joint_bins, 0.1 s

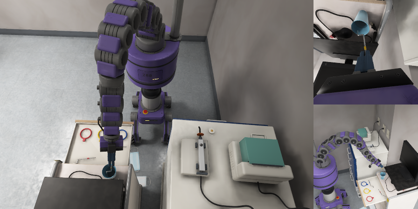R joints 17 18 0 25 -26 -5 -3, 683 -161 961, 63 -6 -77, -15 97 -21, 3. Torso joints 184. Base. Camera 909 28 1813, -53 1 -85, -1 100 2

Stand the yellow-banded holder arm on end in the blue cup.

130 130 125 128 132 126 127 0 128 128 128 128
